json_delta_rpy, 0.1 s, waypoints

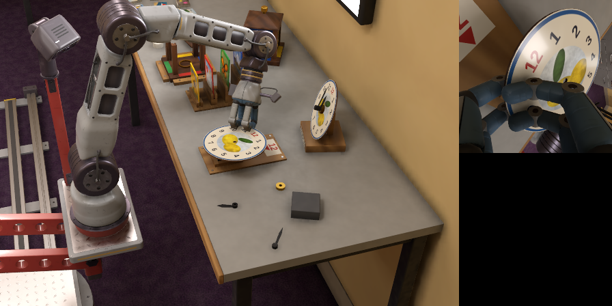R 694 -100 67, -36 -48 -80, -50 -63 60, 0, tips 18 -15 131, 18 -21 106, -18 -21 107, -18 -16 131. Camera 249 -1426 1132, 23 74 -63, 96 -29 1

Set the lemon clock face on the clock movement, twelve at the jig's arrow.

{"arm": {"position": {"x": -7.6, "y": 29.0, "z": -11.7}, "rotation": {"roll": 2.0, "pitch": -0.4, "yaw": -15.7}, "thumb": {"thumb_x": 0.0, "thumb_y": -0.3, "thumb_z": 0.0}, "index": {"index_x": 0.0, "index_y": 0.2, "index_z": 0.1}, "middle": {"middle_x": 0.0, "middle_y": 0.4, "middle_z": 1.4}, "ring": {"ring_x": 0.0, "ring_y": 0.5, "ring_z": -0.7}}}
